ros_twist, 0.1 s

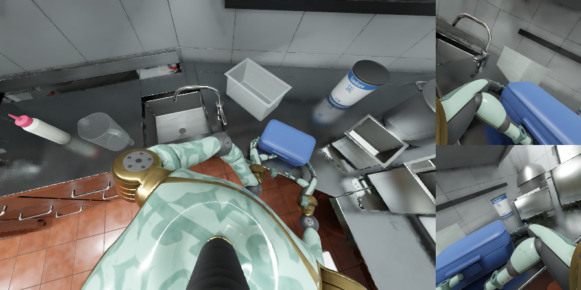R 391 -174 888, 56 77 -31, 81 -58 1, 81, tips 13 -10 103, 17 93 103, 3 90 105. L 412 -32 888, 87 -39 -31, -39 -92 6, 81, tips 13 10 103, 18 -93 103, 3 -91 105. Camera 104 27 1473, 33 20 -92, 52 -86 0

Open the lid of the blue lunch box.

right_twist: {linear: {x: 0.003, y: 0.023, z: 0.000}, angular: {x: 0.00, y: 0.00, z: 0.00}}
right_gripper: {position: 0.075}
right_thumb: {thumb_x: 0.000, thumb_y: 0.000, thumb_z: 0.000}
right_index: {index_x: 0.005, index_y: -0.011, index_z: 0.001}
right_middle: {middle_x: 0.000, middle_y: 0.000, middle_z: 0.000}
left_twist: {linear: {x: 0.002, y: -0.023, z: -0.005}, angular: {x: 0.02, y: 0.03, z: 0.07}}
left_gripper: {position: 0.076}
left_thumb: {thumb_x: 0.000, thumb_y: 0.000, thumb_z: 0.000}
left_index: {index_x: 0.000, index_y: 0.000, index_z: 0.000}
left_middle: {middle_x: 0.004, middle_y: 0.011, middle_z: 0.001}
